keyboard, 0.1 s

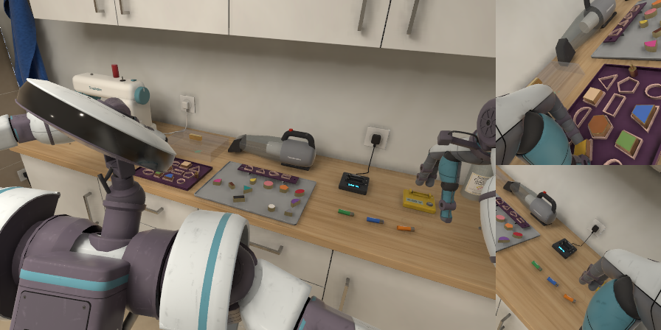R 437 389 596, 0 100 0, 16 0 99, 119, tips 21 -14 152, 30 130 154, 6 130 155. L -343 595 1103, -1 100 -1, -80 -1 -61, 7, tips 22 -38 153, 24 -76 155, 9 -56 78. Base. Camera 623, 1 48 88, 100 -3 0

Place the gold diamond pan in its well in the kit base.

-
